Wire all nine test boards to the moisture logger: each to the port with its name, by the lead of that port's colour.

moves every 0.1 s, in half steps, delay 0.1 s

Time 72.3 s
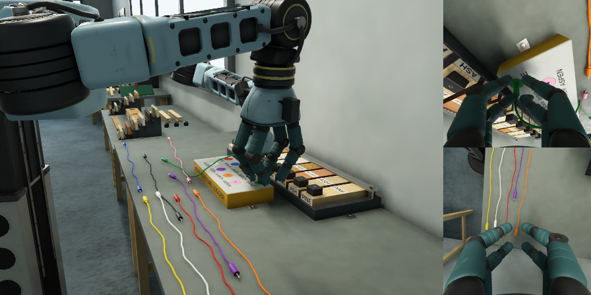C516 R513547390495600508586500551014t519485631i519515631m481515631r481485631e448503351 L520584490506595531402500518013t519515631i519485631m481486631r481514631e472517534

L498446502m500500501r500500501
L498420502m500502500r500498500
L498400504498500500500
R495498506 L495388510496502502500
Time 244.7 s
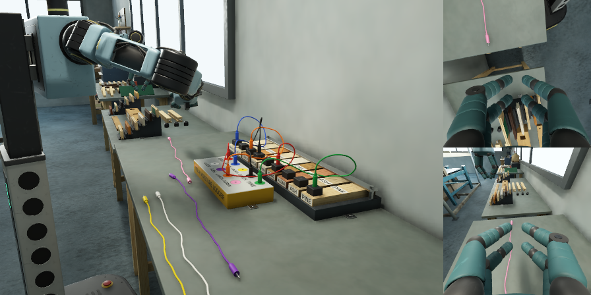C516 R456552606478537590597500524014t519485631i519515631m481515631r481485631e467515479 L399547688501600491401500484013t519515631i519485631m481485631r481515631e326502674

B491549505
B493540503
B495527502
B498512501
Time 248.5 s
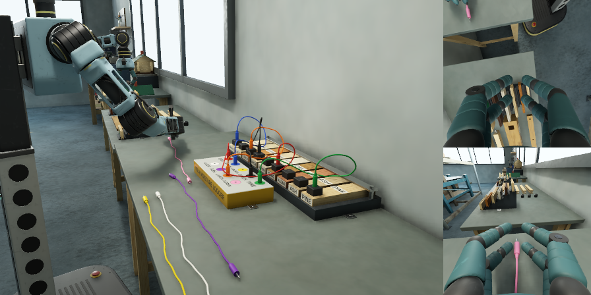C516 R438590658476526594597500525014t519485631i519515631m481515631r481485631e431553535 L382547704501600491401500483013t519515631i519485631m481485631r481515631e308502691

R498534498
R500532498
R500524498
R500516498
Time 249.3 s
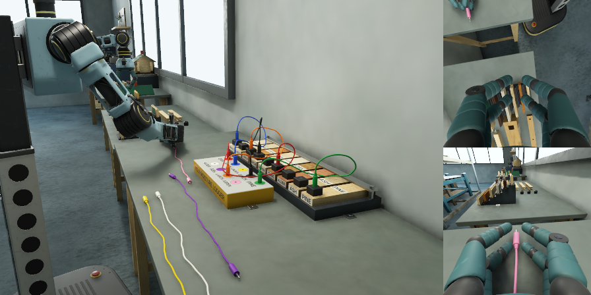C516 R438597658477526594597500524014t519485631i519515631m481515631r481485631e426556539 L382547704501600491401500483013t519515631i519485631m481485631r481515631e308502691

hold
Rm500483494r500517494
Rm500482494r500518493
Rm500485495r500516494
Rm499490497r498510496
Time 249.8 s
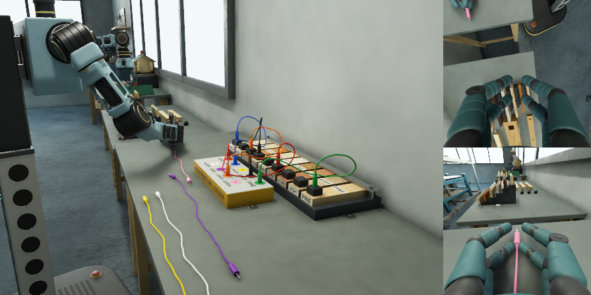C516 R437598658477526594597500524014t519485631i519515631m481509629r481491630e426556539 L382547704501600491401500483013t519515631i519485631m481485631r481515631e308502691

Rm499491497r498510496
Rm499491497r497510496
hold
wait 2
R500494498e510494497
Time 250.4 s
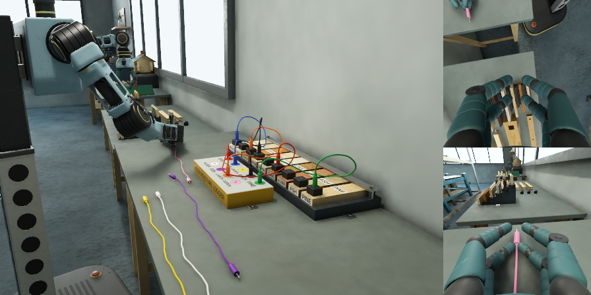C516 R438598658477526594597500524014t519485631i519515631m481508630r481490630e426556539 L382547704501600491401500483013t519515631i519485631m481485631r481515631e308502691

R498482498
R500462498
R500440496
R501414492
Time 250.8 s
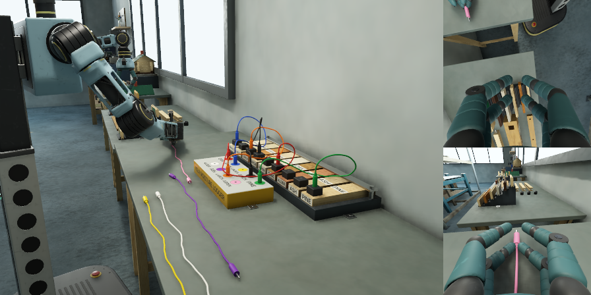C516 R438594658477526594597500524014t519485631i519515631m481508630r481490630e428555537 L382547704501600491401500483013t519515631i519485631m481485631r481515631e308503691

R499392488500500500500
R498372476e589422452
R496360461498500500500e599396447
R495358445e598372441
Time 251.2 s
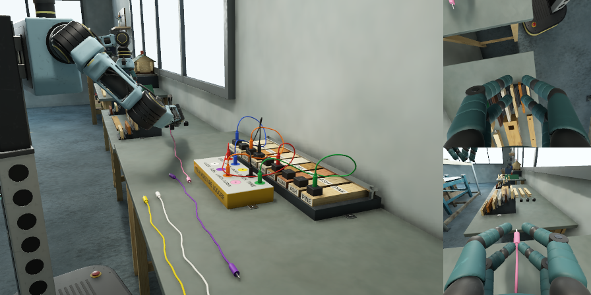C516 R438576656477527594597500523014t519485631i519515631m481508630r481490630e439547531 L382547704501600491401500483013t519515631i519485631m481485631r481515631e308503691

R494358433498498500500e586358440
R495360425e566352438
R493362421498498500500e543362432
R492366417e517388421
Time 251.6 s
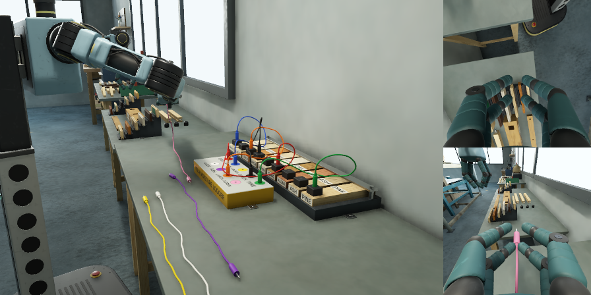C516 R438552645478528593597500523014t519485631i519515631m481508630r481490630e455523520 L382547704501600491401500483013t519515631i519485631m481485631r481515631e307502691

R490368415496498500500
R488368414
R490368415
R492366419498498500500
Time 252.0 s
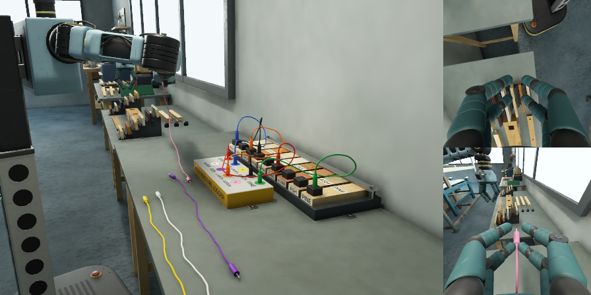C516 R437530630478530593597500523014t519485631i519515631m481508630r481490630e456505505 L382547704501600491401500483013t519515631i519485631m481485631r481515631e308502691

R495364425498498500500
R496360433496498498500
R496356437
R495354445
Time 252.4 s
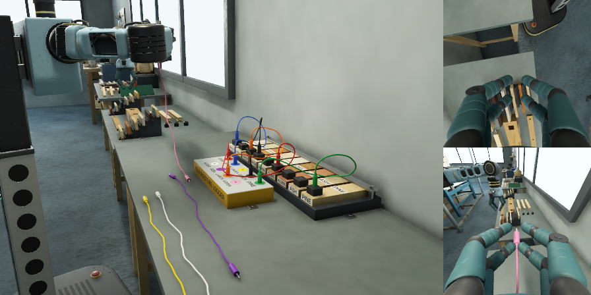C516 R436507617478532592597500523014t519485631i519515631m481508630r481490630e450498491 L382547704501600491401500483013t519515631i519485631m481485631r481515631e308502691

R493354449498498500500e486464483
R494360459e494462495
R493370467498498500500
R494378477
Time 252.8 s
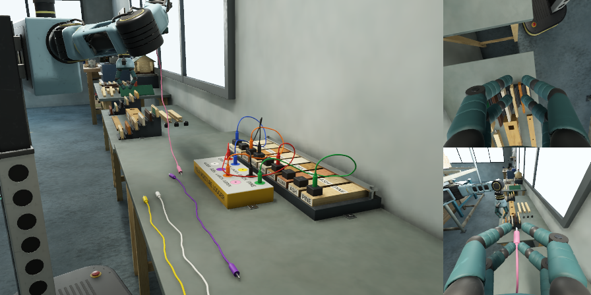C516 R436483609478533592597500524014t519485631i519515631m481508630r481490630e447492487 L382547704501600491401500483013t519515631i519485631m481485631r481515631e308502691

R495384485
R497400490
R497422494500500500500
R496454496
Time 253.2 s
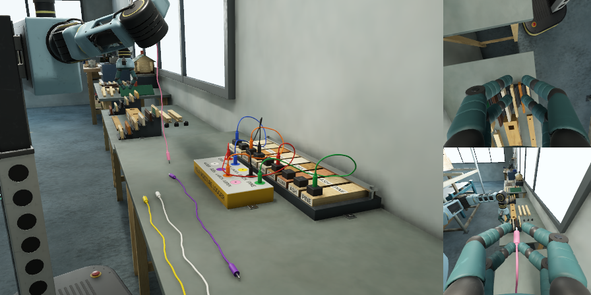C516 R435464607477534591597500524014t519485631i519515631m481508630r481490630e449486491 L382547704501600491401500483013t519515631i519485631m481485631r481515631e308502691

hold
hold
hold
hold
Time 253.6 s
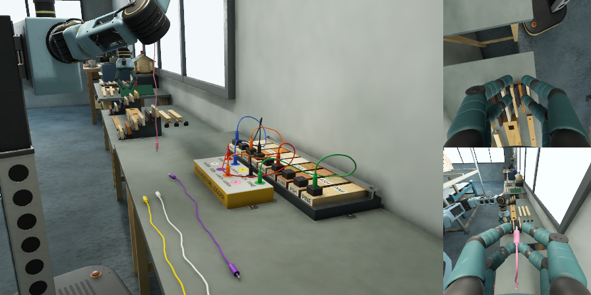C516 R435460607477534591597500524014t519485631i519515631m481508630r481490630e450484493 L382547704501600491401500483013t519515631i519485631m481485631r481515631e308502691

R501518494
R505538488
R515564473
R524580458
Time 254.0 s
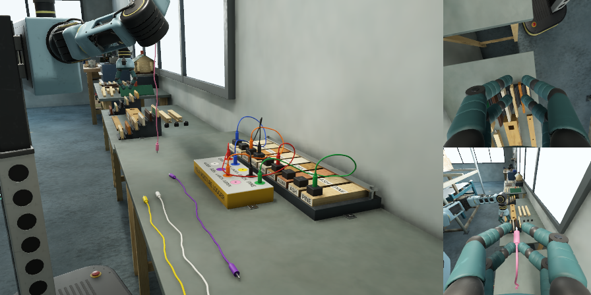C516 R436464606477534591597500524014t519485631i519515631m481508630r481490630e449486492 L382547704501600491401500483013t519515631i519485631m481485631r481515631e308502691

R536588437
R548590420
R559588403
R567588390498498498500
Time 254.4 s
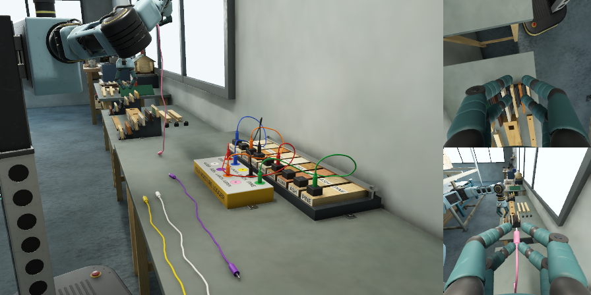C516 R442479595477533592597500524014t519485631i519515631m481508630r481490630e441492479 L382547704501600491401500483013t519515631i519485631m481485631r481515631e308502691

R573584382492494497500e425512443
R578578379486486495500e453512467
R578572381475472492500
R575566387465460487500
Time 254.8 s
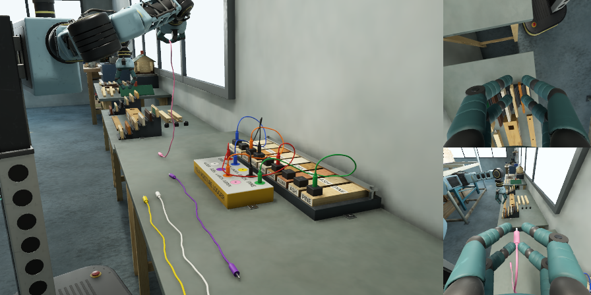C516 R455493576474537589596500528014t519485631i519515631m481508630r481490630e426495468 L382547704502600491401500483013t519515631i519485631m481485631r481515631e308502691

R570560394458450482500
R566554400456448478500
R559548405456448474500
R555546409459448470500
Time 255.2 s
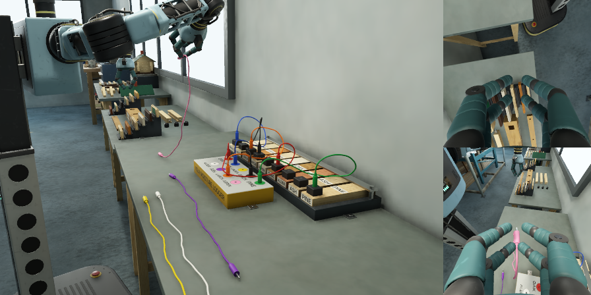C516 R467504557457559569584499554014t519485631i519515631m481508630r481490630e432495472 L383547704501600492401500483013t519515631i519485631m481485631r481515631e308503691

R551546410461448468500
R548546414463448466500
R541544424469452467500
R536540433473458467500
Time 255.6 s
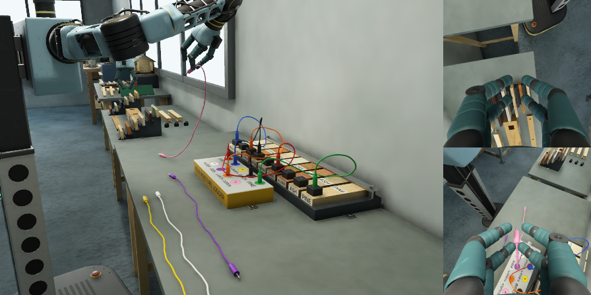C516 R476513541453579540564499577014t519485631i519515631m481508630r481490630e440495478 L382547704501600492401500483013t519515631i519485631m481485631r481515631e308502691

R532538435477462468500e501490506
R535544429477458464500
R540552421480454460500e487494489
R542560416480450456500
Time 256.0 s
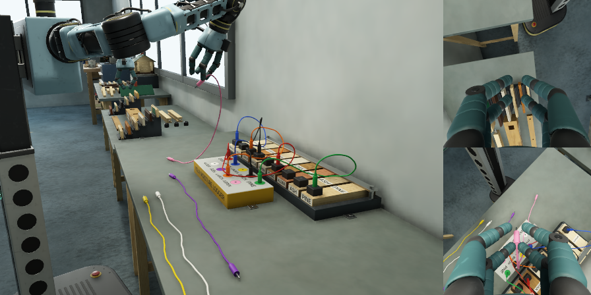C516 R482521529463591519544499590014t519485631i519515631m481508630r481490630e441494479 L382547704501600491401500483013t519515631i519485631m481485631r481515631e308502691

R544564414482448452500
R545570412487448451500e455524462
R543576412491448451500
R542586414495448449500
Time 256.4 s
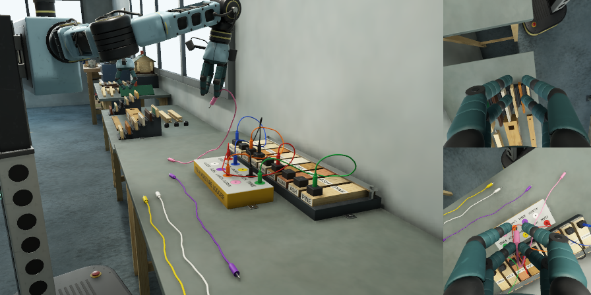C516 R490533514485599503515499599014t519485631i519515631m481508630r481490630e435495474 L382547704501600492401500483013t519515631i519485631m481485631r481515631e308502691

R542596416499448450500
R540614421503448450500
R535626431505450452500e422580471
R523628450506458458500e432586479
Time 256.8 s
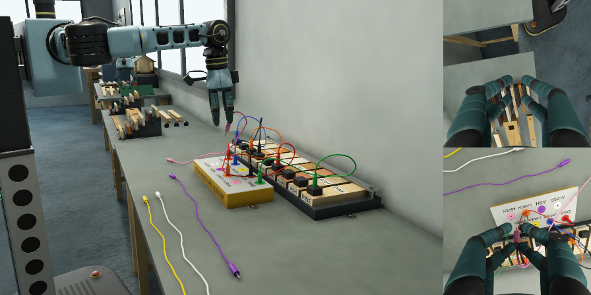C516 R497551500512599503484499599014t519485631i519515631m481508630r481490630e423499466 L382547704501600492401500483013t519515631i519485631m481485631r481515631e308503691

R515628473507466467500e447580489
R509616493506476478500e472548497
R504582498
R502552500
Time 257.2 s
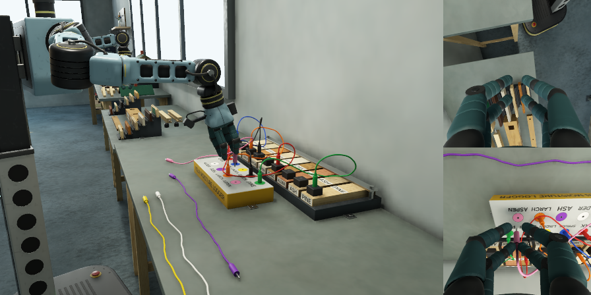C516 R500571494527596510466500594014t519485631i519515631m481508630r481490630e414510463 L382547704501600492401500483013t519515631i519485631m481485631r481515631e308503691

R498534500
R498518500
R498508500
R500504500
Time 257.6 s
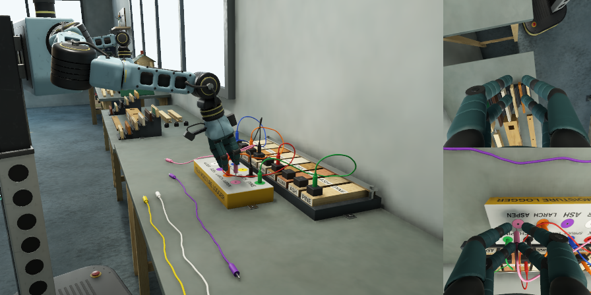C516 R500577494528596510466500594014t519485631i519515631m481508630r481490630e414510464 L382547704501600492401500483013t519515631i519485631m481485631r481515631e308503691

hold
hold
hold
hold
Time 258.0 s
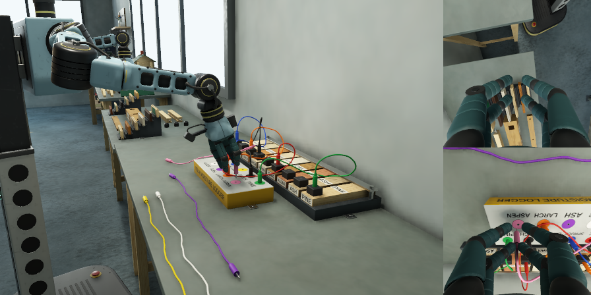C516 R500578494528595510466500594014t519485631i519515631m481508630r481490630e414510464 L383547704501600492401500483013t519515631i519485631m481485631r481515631e308503691

hold
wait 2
R496498502
hold
hold
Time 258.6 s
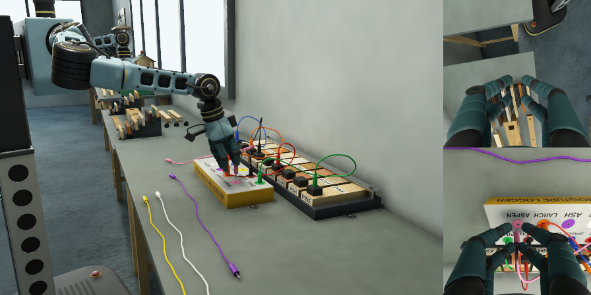C516 R500578495528595510466500594014t519485631i519515631m481508630r481490630e414510464 L383547704501600492401500483013t519515631i519485631m481485631r481515631e308503691

R498498500
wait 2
R498506502
R498514504
R498516504
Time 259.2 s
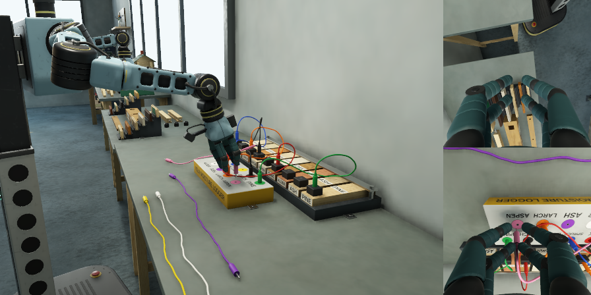C516 R500578495528595510466500594014t519485631i519515631m481508630r481490630e414510464 L382547704501600492401500483013t519515631i519485631m481485631r481515631e308503691

R498512502
R498510502
R496510500
R498508500
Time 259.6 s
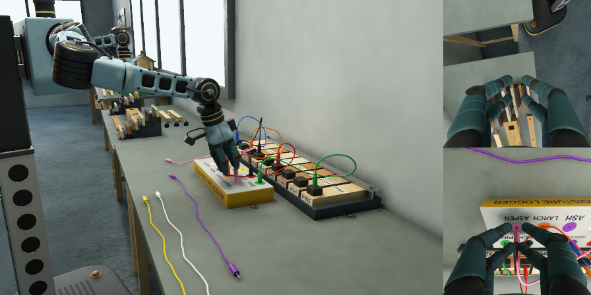C516 R500581495528595510466500594014t519485631i519515631m481508630r481490630e415510464 L383547704501600492401500483013t519515631i519485631m481485631r481515631e308503691

R498506500
R498504500
hold
hold
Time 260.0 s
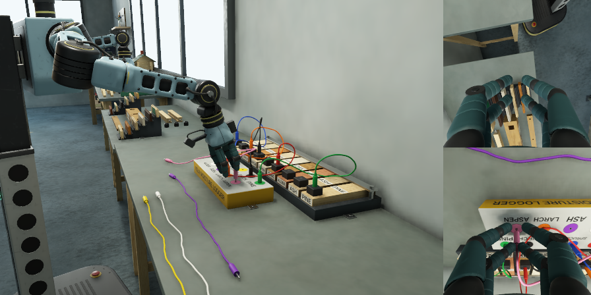C516 R500582495528595510466500594014t519485631i519515631m481508630r481490630e415509464 L382547704501600492401500483013t519515631i519485631m481485631r481515631e308503691

hold
hold
R498504498
R498508496
R498512496
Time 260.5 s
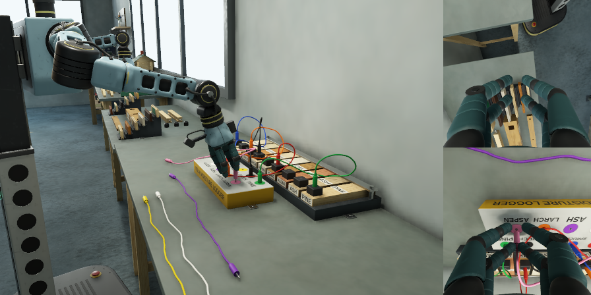C516 R500582495528595510466500594014t519485631i519515631m481508630r481490630e415509464 L382547704501600492401500483013t519515631i519485631m481485631r481515631e308503691

R498516496e508488501
R498518498e510484501
R500520498e510482501
R498522498e514486503
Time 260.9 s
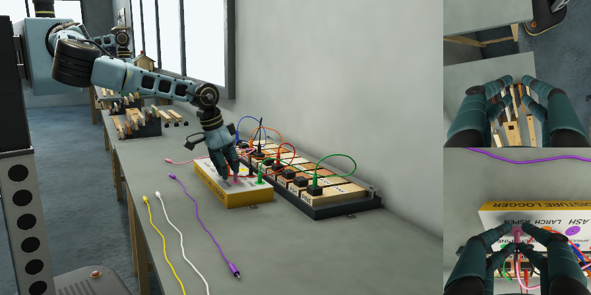C516 R500583495529595510466500594014t519485631i519515631m481508630r481491630e416508464 L382547704502600491401500483013t519515631i519485631m481485631r481515631e308503691

R498524498e512488503
R498528498e518490506
R500532496e518488506
Re518486506
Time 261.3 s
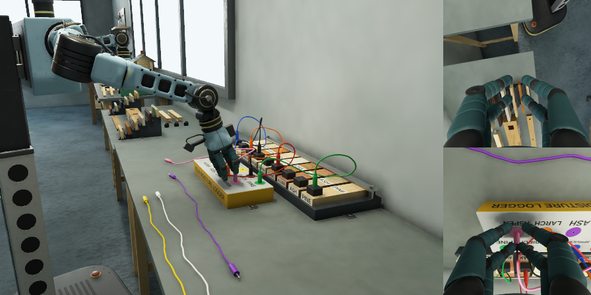C516 R500585495529595510466500594014t519485631i519515631m481508630r481491630e417506464 L382547704502600491401500483013t519515631i519485631m481485631r481515631e308503691

hold
R498514496
R500506496
R500498496
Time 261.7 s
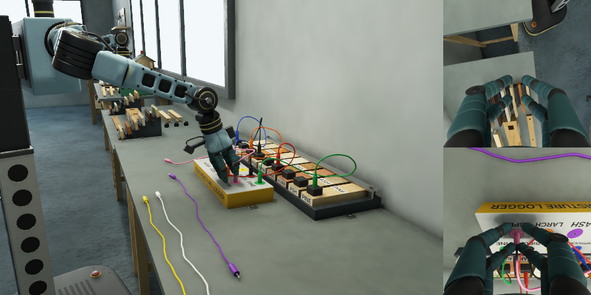C516 R500585495530595511466500594014t519485631i519515631m481508629r481490629e418505464 L382547704502600491401500483013t519515631i519485631m481485631r481515631e308503691

R500492498
R498490498
R498490500m500490496
R498492500
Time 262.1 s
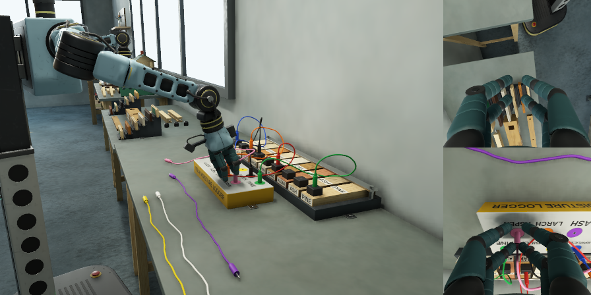C516 R500585495528595510466500594014t519485631i519515631m481509630r481491630e418505464 L383547704501600492401500483013t519515631i519485631m481485631r481515631e308503691

Rm500489495
hold
hold
Rm500506500r500493501
R498494500m500508500r500491501
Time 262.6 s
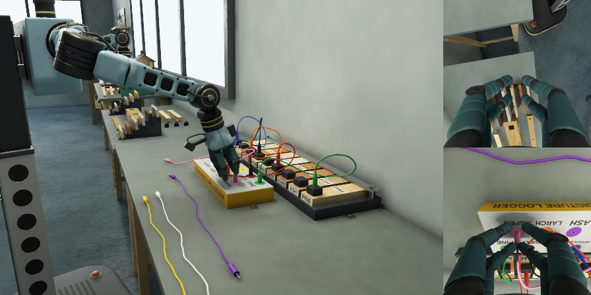C516 R500584495528596510466500594014t519485631i519515631m481509631r481492630e418504464 L383547704501600492401500483013t519515631i519485631m481485631r481515631e308503691

R498486500m500508500r500491501
R498472500m500505501r500495501
R498446500m500501500r500499500
R498420500500502500500m500499500r500501500
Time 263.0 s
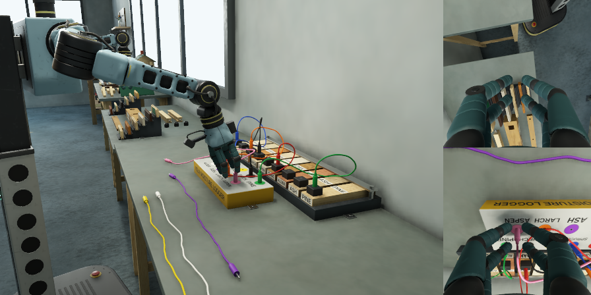C516 R500581495528595510466500594014t519485631i519515631m481517631r481483631e417504464 L382547704501600492401500483013t519515631i519485631m481485631r481515631e308503691

R496396504497508506500r500502500
R491382511495516514500
R478378538494526526500e535492513
R462382565493536535500
